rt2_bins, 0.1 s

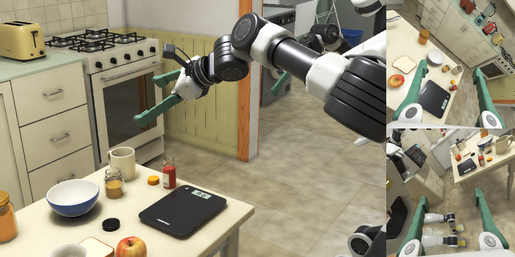R 454 -75 253, -17 91 -37, 93 2 -38, 124. L 521 555 373, 86 9 -50, 33 -85 41, 124. Camera -195 1300 723, 57 -72 -38, -79 -61 -3

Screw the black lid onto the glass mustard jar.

0 128 128 121 128 128 128 0 128 128 121 128 128 128 0
